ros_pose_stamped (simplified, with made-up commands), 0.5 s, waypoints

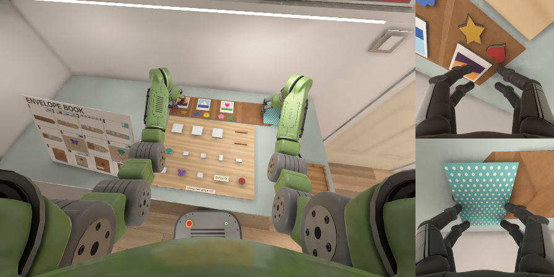R 651 -342 36, 38 -5 -92, 13 99 0, 76, tips 18 -48 147, 18 44 147, -18 39 147, -18 -37 146. L 707 177 28, 40 -1 -92, -39 90 -18, 40, tips 18 28 146, 18 -28 146, -18 -28 146, -18 28 146. Base. Head 0 60. Camera 99 -1 688, 50 0 -87, 0 -100 0
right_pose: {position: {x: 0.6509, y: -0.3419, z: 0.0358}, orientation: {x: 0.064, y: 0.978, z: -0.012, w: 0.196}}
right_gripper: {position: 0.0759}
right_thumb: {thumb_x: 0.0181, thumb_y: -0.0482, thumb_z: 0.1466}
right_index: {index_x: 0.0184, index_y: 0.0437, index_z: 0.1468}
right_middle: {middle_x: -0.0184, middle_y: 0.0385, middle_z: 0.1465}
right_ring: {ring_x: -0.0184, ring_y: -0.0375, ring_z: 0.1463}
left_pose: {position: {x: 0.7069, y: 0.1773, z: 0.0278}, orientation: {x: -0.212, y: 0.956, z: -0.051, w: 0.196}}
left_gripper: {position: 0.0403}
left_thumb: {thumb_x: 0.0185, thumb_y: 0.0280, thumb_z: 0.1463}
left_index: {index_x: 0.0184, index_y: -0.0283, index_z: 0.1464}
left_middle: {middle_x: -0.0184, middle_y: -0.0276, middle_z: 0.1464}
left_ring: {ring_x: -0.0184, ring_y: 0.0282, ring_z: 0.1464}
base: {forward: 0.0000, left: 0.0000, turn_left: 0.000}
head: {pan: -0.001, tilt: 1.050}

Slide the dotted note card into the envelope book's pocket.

right_pose: {position: {x: 0.6499, y: -0.3422, z: 0.0222}, orientation: {x: 0.064, y: 0.978, z: -0.012, w: 0.196}}
right_gripper: {position: 0.0613}
right_thumb: {thumb_x: 0.0181, thumb_y: -0.0433, thumb_z: 0.1465}
right_index: {index_x: 0.0184, index_y: 0.0337, index_z: 0.1459}
right_middle: {middle_x: -0.0184, middle_y: 0.0358, middle_z: 0.1466}
right_ring: {ring_x: -0.0184, ring_y: -0.0354, ring_z: 0.1463}
left_pose: {position: {x: 0.7062, y: 0.1764, z: 0.0211}, orientation: {x: -0.213, y: 0.956, z: -0.054, w: 0.195}}
left_gripper: {position: 0.0422}
left_thumb: {thumb_x: 0.0184, thumb_y: 0.0300, thumb_z: 0.1483}
left_index: {index_x: 0.0184, index_y: -0.0277, index_z: 0.1460}
left_middle: {middle_x: -0.0184, middle_y: -0.0277, middle_z: 0.1464}
left_ring: {ring_x: -0.0184, ring_y: 0.0283, ring_z: 0.1463}
base: {forward: 0.0000, left: 0.0001, turn_left: 0.000}
head: {pan: -0.001, tilt: 1.048}
